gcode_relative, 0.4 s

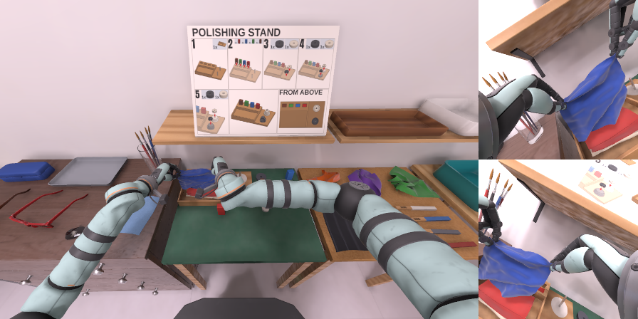R 533 95 208, 45 38 -81, 88 1 48, 0, tips 11 36 105, 15 44 106, 5 38 53. L 532 231 180, 46 -31 -83, -88 -1 -48, 0, tips 13 -39 104, 13 -51 105, 6 -37 54. Base. Head 0 37. Camera 141 1 641, 72 0 -70, 0 -100 0

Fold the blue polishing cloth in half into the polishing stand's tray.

T1 G91 G1 X26.3 Y0.1 Z-8.1 A-0.2 B-3.8 C0.0 S0.0
T2 G91 G1 X27.1 Y0.4 Z-9.4 A-0.2 B-3.9 C-0.1 S0.0
